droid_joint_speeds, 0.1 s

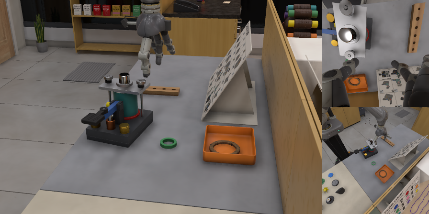R joints -36 42 -8 78 -12 70 -70, 619 339 201, 0 2 -100, 21 98 2, 92, tips 0 -59 176, 30 125 157, 0 57 178, -30 123 159. Torso joints 854. Base. Camera 812 -893 625, -12 90 -42, 99 13 -2

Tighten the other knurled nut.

[0.20, -0.24, 0.15, 0.38, -0.06, -0.18, -0.60, 0.54, 0.000, 0.000, 0.000, 0.000, 0.000, 0.000, 0.000, -0.022, 0.000, 0.000, 0.000, 0.000, -0.001, 0.000, 0.000, 0.00]
